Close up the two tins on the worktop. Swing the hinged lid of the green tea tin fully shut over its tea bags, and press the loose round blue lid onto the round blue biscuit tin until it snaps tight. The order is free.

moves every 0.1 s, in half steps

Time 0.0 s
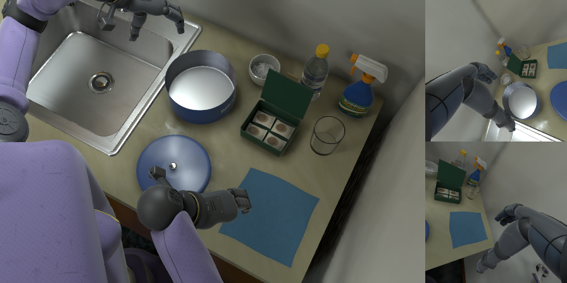C565 R500714313500600500596500528083t517489604i526592607m507592607e505681236 L467696409501600500404501472082t517511604i526408607m507408607e392701423

R499498496 L497498497t500499500i500501500m500501500
L498508490500504500500t500489501i500512500m500512500
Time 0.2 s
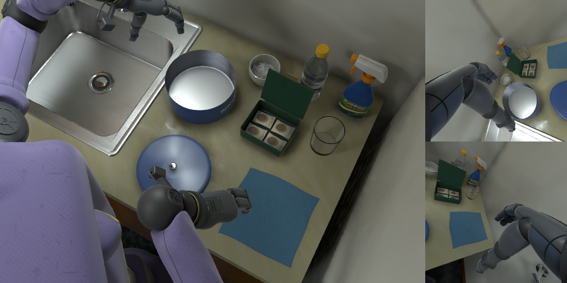C565 R500714313500600500596500528083t517489604i526592607m507592607e505681236 L467696409501600500404501472082t517510604i526409607m507409607e392701423

L498528477500510500500
L498546467500514500500t500485501i500512500m500512500e463500499
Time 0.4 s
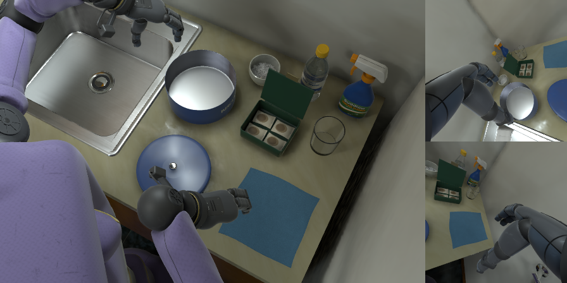C565 R500714313500600500596500528083t517489604i526592607m507592607e505681236 L467701406501600500403501477067t517501605i526418607m507418607e390702423

L499560458500518500500t500492500i500511500m500511500e477524496
L499568451500522500500t500487501m500504500e499556492
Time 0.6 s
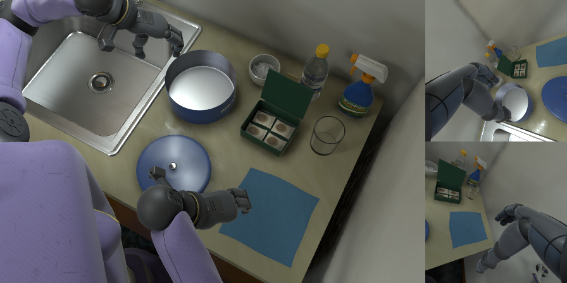C565 R500713313500600500596500528083t517489604i526592607m507592607e505681236 L468708401500600500401501484056t517496606i526424607m507424607e386703422

R499498498 L500578447500526500500t500496500i500505500m500505500e503572486
L499588441500528500500t500488499i500507499m500503499
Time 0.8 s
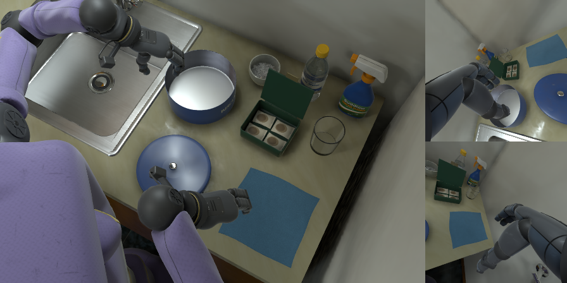C565 R500713313500600500596500528083t517489604i526592607m507592607e505681236 L468717396500600500400500495049t517491606i526426607m507426607e387711421

L500590436500526500500t501477496i500516497m500509499
L500590436500526500500t500502500i500501500m500501500
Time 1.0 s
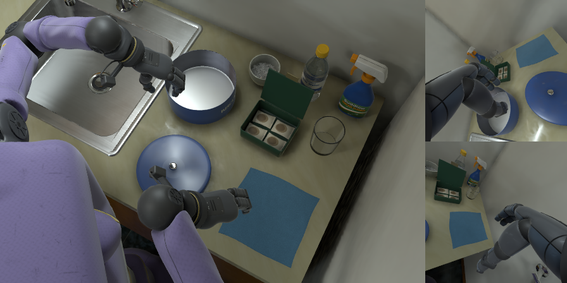C565 R500713313500600500596500528083t517489604i526592607m507592607e505681236 L468728389500600500400500504031t517479605i526433606m507433606e386719419

L501590438500524500500
L501592438500524500500i500494501m500494501
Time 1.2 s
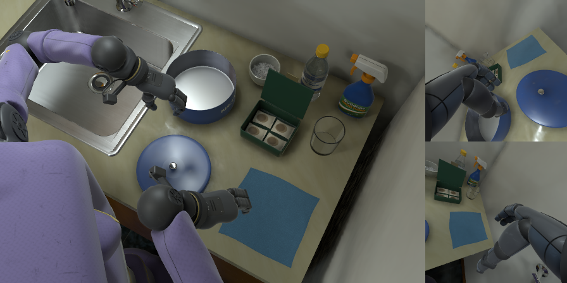C565 R500713313500600500596500528083t517489604i526592607m507592607e505681236 L469738382500600501401500514043t517488606i526429606m507429606e385724416

L500592436498522501500
L501590438498520501500e499558468
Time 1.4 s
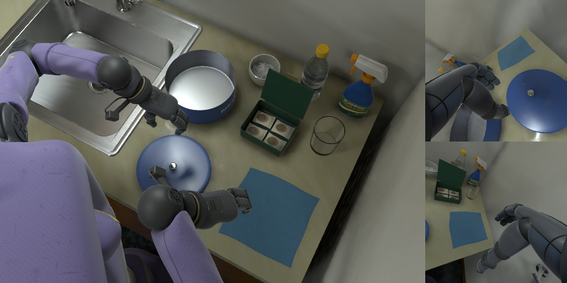C565 R500713313500600500596500528083t517489604i526592607m507592607e505681236 L469749376500600500402500522048t517491606i526428607m507428607e384730414

L501590438499520498500
L501584440499518498500
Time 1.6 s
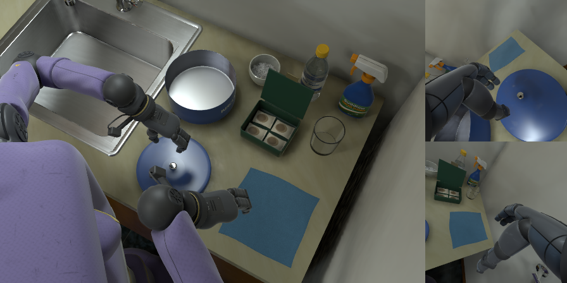C565 R500714313500600500596500528083t517489604i526592607m507592607e505681236 L469759369500600500404500529048t517492606i526428607m507428607e384736410

L501568451500514500500
L500548466500510500500
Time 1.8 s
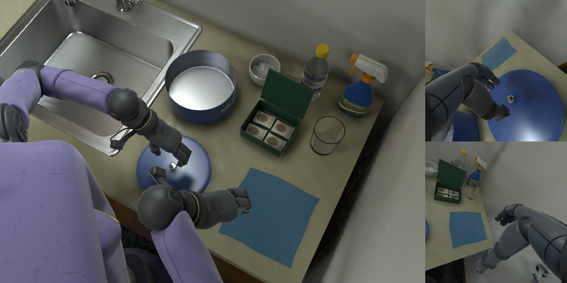C565 R500713313500600500596500528083t517489604i526592607m507592607e505681236 L470766365500600500406500534048t517492606i526428607m507428607e384741406

L498524482500506500500
hold
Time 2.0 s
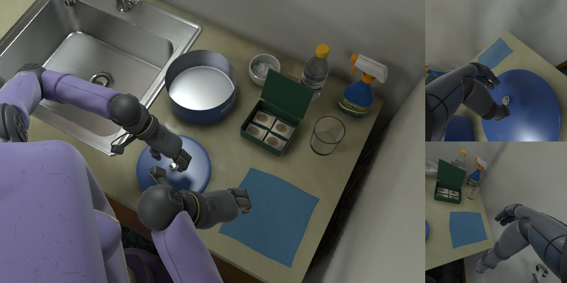C565 R500713313500600500596500528083t517489604i526592607m507592607e505681236 L470768363500600500406500535048t517492606i526428607m507428607e384742405

hold
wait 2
L499496498
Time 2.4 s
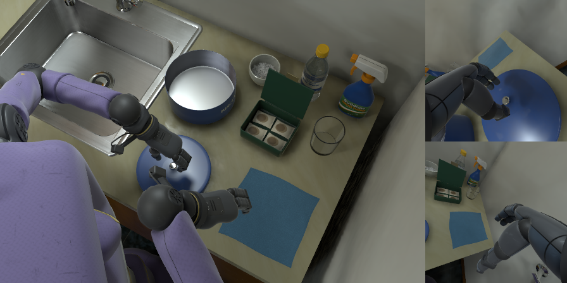C565 R500713313500600500596500528083t517489604i526592607m507592607e505681236 L470768364500600500406500535048t517492606i526428607m507428607e384742405

L499494498
hold
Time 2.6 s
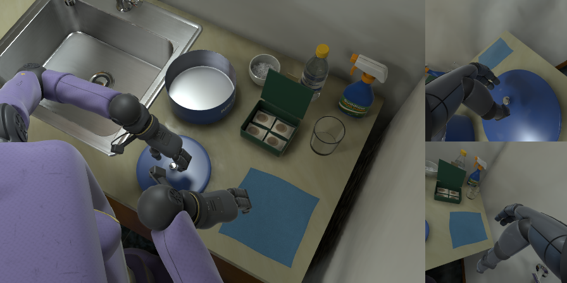C565 R500713313500600500596500528083t517489604i526592607m507592607e505681236 L470768364500600500406500535048t517492606i526428607m507428607e384742405

hold
hold
L497514499502500499500t500494500i500505500m500505500
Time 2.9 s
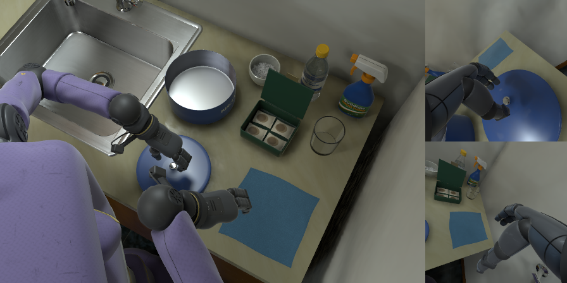C565 R500713313500600500596500528083t517489604i526592607m507592607e505681236 L470768364500600500406500535048t517492606i526428607m507428607e384742405

L497532499
L497538499i500505500m500505500
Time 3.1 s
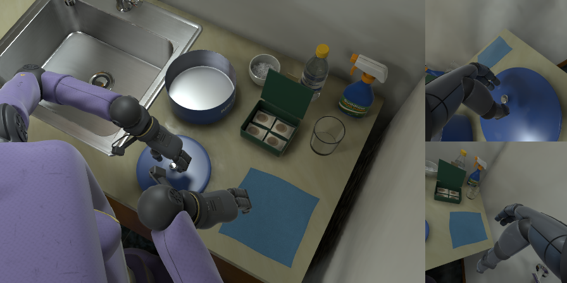C565 R500713313500600500596500528083t517489604i526592607m507592607e505681236 L470772364500600500406500535042t517488606i526431607m507431607e383743404

L499538498t500496500i500505500m500505500
L499536498i500503499m500502499
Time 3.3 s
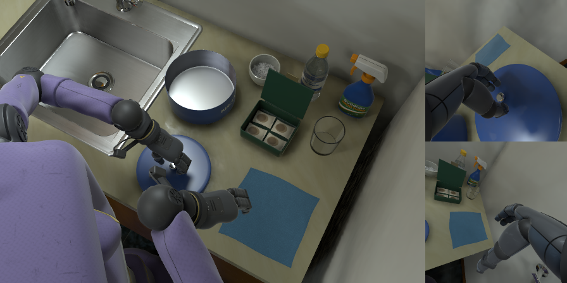C565 R500713313500600500596500528083t517489604i526592607m507592607e505681236 L470776364500600500406500535037t517486606i526433607m507433607e382744403

L499528498t501485497i500511497m500506498
L497514497t500494499i500505499m500503499
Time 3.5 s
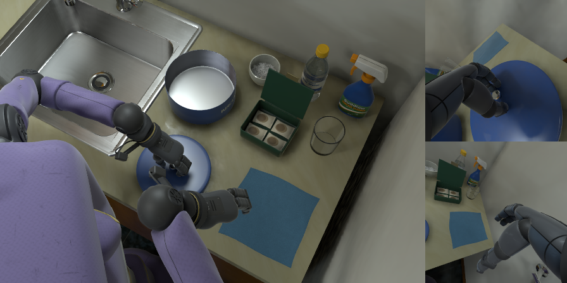C565 R500713313500600500596500528083t517489604i526592607m507592607e505681236 L470779364500600500406500535034t517485606i526436606m507436606e381745402

Lt501481496i500513497m500507499
L501506497t500500501i500498501m500498501
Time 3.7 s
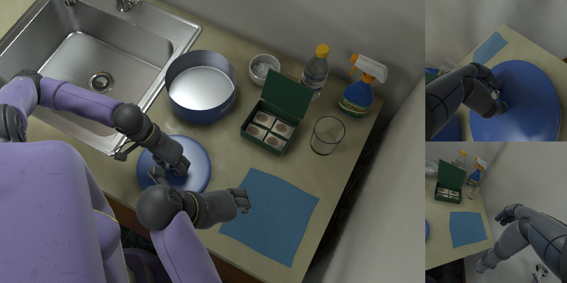C565 R500713313500600500596500528083t517489604i526592607m507592607e505681236 L469779364500600501406500535027t516483605i526440605m507440605e381745402

Lm500496501
Lt500497500i500502501m500497501
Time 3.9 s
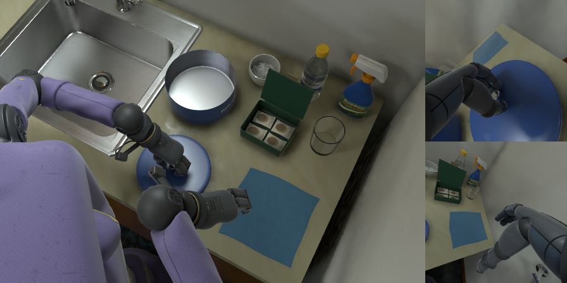C565 R500714313500600500596500528083t517489604i526592607m507592607e505681236 L470779364500600500406500535028t517482606i526439606m507439606e381745402

L497504499t500495500i500504501m500499501
L496500500t500494500i500504501m500499501
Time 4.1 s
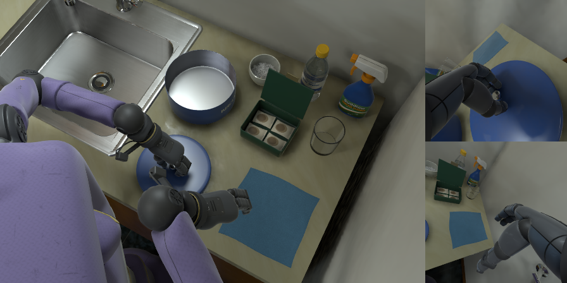C565 R500714313500600500596500528083t517489604i526592607m507592607e505681236 L470779364500600500406500535028t517482606i526439606m507439606e382745402

Lt500494500i500505500m500498500
Lt500494500
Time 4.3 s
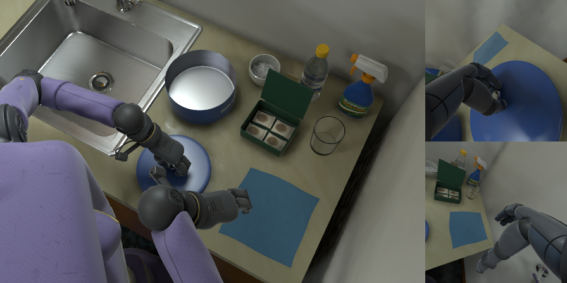C565 R500714313500600500596500528083t517489604i526592607m507592607e505681236 L470779364500600500406500535024t517479606i526439607m507439607e381745402

Li500506500
Lt500495500
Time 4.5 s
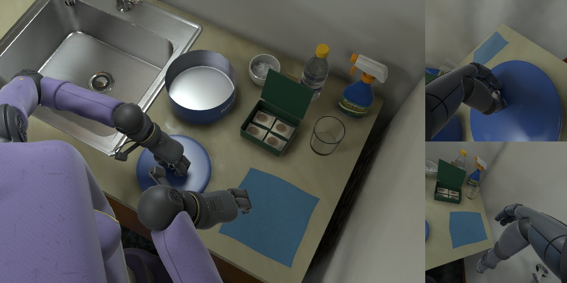C565 R500713313500600500596500528083t517489604i526592607m507592607e505681236 L470779364500600500406500535022t517477606i526440607m507440607e381745402

Lt500494500
Lt500493499i500505500
Lt500492499i500501500
Lt500491499
hold
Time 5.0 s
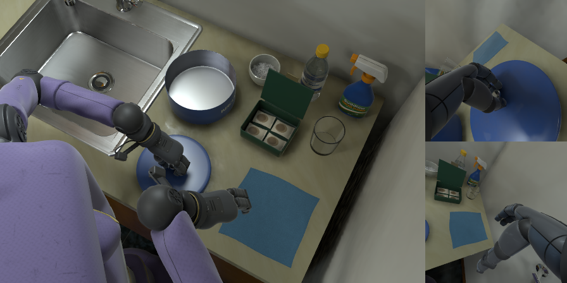C565 R500713313500600500596500528083t517489604i526592607m507592607e505681236 L469779364500600500406500535021t517476607i526439607m507439607e381745402

Lt500491499i500501500
Lt500490499i500501500
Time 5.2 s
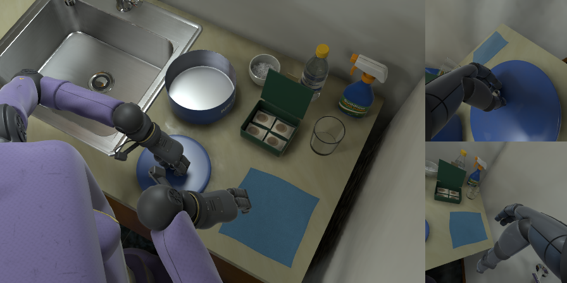C565 R500713313500600500596500528083t517489604i526592607m507592607e505681236 L470779364500600500406500535019t517473607i526439607m507439607e381745403

L501498497t500490499
L501480497t500487496i500506498m500503499
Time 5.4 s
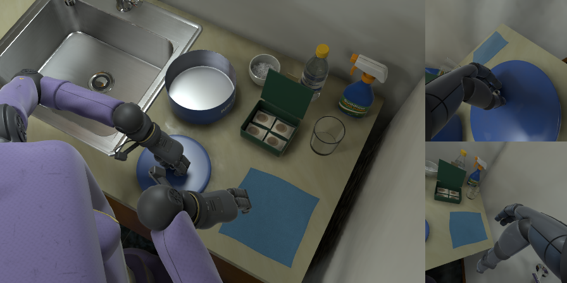C565 R500713313500600500596500528083t517489604i526592607m507592607e505681236 L469779364500600500406500535018t517473607i526439607m507439607e381745403

L501456497t502475488i500516494m500509497
L500426500t504466480i500525489m500516495
